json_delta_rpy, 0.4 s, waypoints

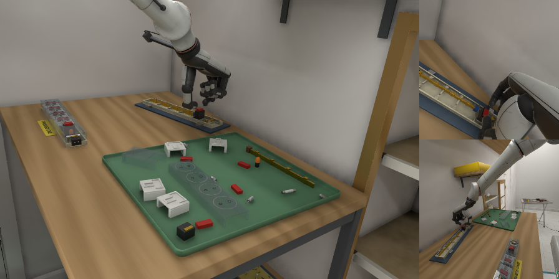R 733 89 48, 4 1 -100, 96 28 4, 13, tips 25 42 154, 25 90 156, 9 63 97, -14 57 86, -31 57 77. Camera 207 -762 365, 51 77 -38, 85 -53 8

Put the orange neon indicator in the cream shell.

{"arm": {"position": {"x": -0.1, "y": -8.8, "z": -0.1}, "rotation": {"roll": 0.0, "pitch": 0.0, "yaw": -0.2}, "grip": 0.04, "thumb": {"thumb_x": -0.1, "thumb_y": 4.7, "thumb_z": 0.4}, "index": {"index_x": 0.0, "index_y": -4.4, "index_z": 0.3}, "middle": {"middle_x": 0.0, "middle_y": -0.5, "middle_z": 7.7}, "ring": {"ring_x": 0.0, "ring_y": -0.8, "ring_z": 7.8}, "little": {"little_x": 1.1, "little_y": -1.1, "little_z": 6.2}}}
